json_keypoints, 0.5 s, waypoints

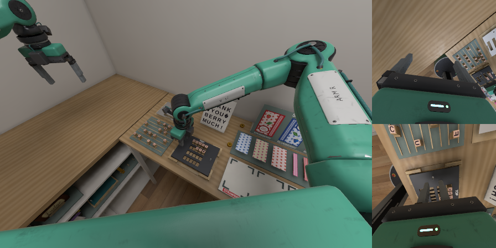R 450 -33 68, 0 -1 -100, 80 -60 0, 25. L 644 413 298, 0 0 -100, 0 -100 0, 110. Camera 133 -8 562, 64 -8 -76, -12 -99 0
{"right": {"points": [450.9, -32.2, 187.9, 432.4, -19.6, 67.8, 468.3, -46.5, 67.9]}, "left": {"points": [644.7, 413.0, 418.4, 644.4, 347.8, 298.5, 644.4, 477.8, 298.3]}}

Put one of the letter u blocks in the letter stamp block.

{"right": {"points": [490.8, 55.0, 170.8, 472.8, 67.9, 50.8, 508.9, 41.3, 50.9]}, "left": {"points": [645.0, 413.3, 418.3, 644.7, 348.2, 298.3, 644.7, 478.2, 298.2]}}
